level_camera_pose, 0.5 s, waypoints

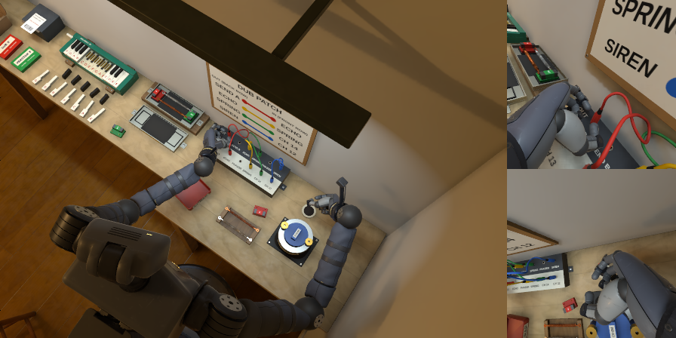R 226 1454 460, -76 60 24, 63 63 45, 13, tips 17 27 106, 18 67 108, 6 43 74, -10 41 66, -21 39 60. L -70 1581 768, 66 60 45, 54 3 -84, 14, tips 18 -26 106, 17 -67 107, 7 -45 69, -10 -41 60, -22 -40 55. Base. Camera 1647, 2 93 37, 100 -2 0
R557863365424560524563563545013t500500500i500500500m500500500r500500500l500500500 L482895442566560545554503416014t500500500i500500500m500500500r500500500l500500500 B500500500

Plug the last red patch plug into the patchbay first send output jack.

R556863365424560525563563545013t500499501 L475889437566560545554503416013t500499500i500499500m499501505r500500504l500501504
